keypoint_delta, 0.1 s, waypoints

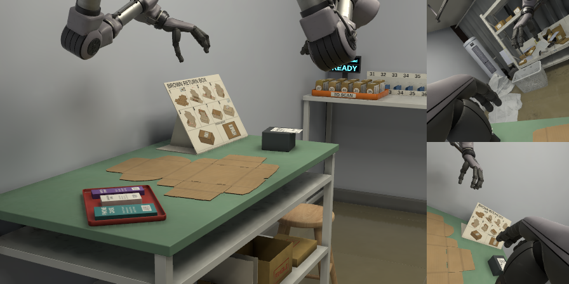R 312 134 1861, -17 94 29, -48 -34 81, 96, tips 15 -12 123, 26 105 124, 5 106 125, -16 106 122, -40 102 103. L -65 133 2052, 34 94 3, -94 34 -9, 73, tips 15 -3 125, 24 -91 126, 5 -91 125, -15 -91 122, -37 -89 109. Base. Camera 1379, 0 21 98, 100 0 0

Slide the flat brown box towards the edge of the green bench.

R501500499500500502499499501t500500500i500500500r500500500 L500500500504498500496501499t500500500i500500499m500501500r500500500l499498500 B504452562
